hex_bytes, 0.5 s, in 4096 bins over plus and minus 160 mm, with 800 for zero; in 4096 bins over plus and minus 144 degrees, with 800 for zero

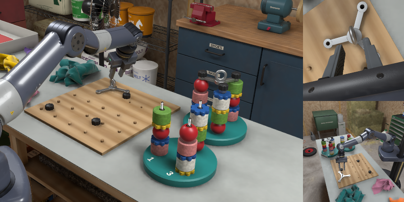R -120 628 1457, -27 89 38, 81 0 58, 34. Base. Camera 719, 2 45 89, 100 -4 0

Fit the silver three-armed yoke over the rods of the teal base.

8027FD8DD800800800B1B800800800
